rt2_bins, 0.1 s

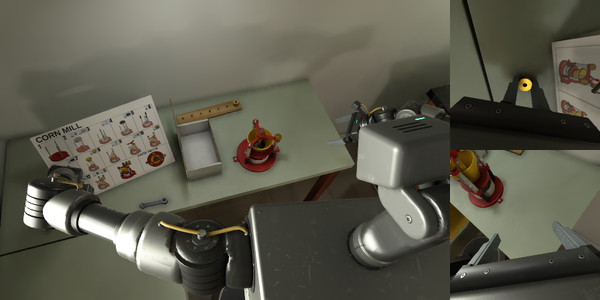R 586 -260 136, 31 54 -79, 87 -50 0, 108. L 367 688 15, 0 0 -100, 100 -6 0, 25. Base. Camera -38 243 1128, 49 -6 -87, -7 -100 2

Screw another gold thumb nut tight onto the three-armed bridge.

0 128 128 128 128 128 128 5 128 128 140 128 128 128 217 128 128 128
